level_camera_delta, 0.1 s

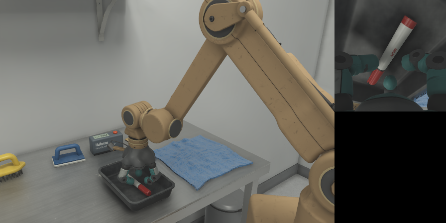R -81 538 808, 0 100 0, 79 0 61, 38, tips 0 -29 110, 26 15 110, -25 15 109. Camera 568, 1 36 93, 100 -1 0

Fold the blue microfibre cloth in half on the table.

R500470500500500500501t500500500i500500500m501500500
